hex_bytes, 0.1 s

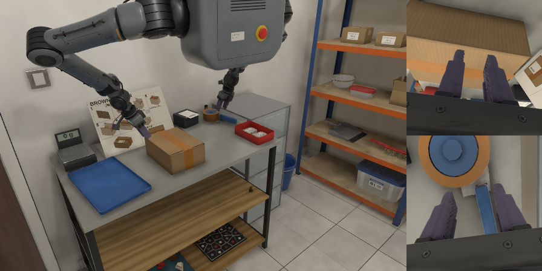R 93 619 1647, -27 93 26, 76 4 65, 50. L -282 547 1141, 34 90 26, -60 0 80, 28. Base. Camera 714, -2 44 90, 100 3 0

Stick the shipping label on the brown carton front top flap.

83272E76384083A9AB775800800800800800800B3E800800800
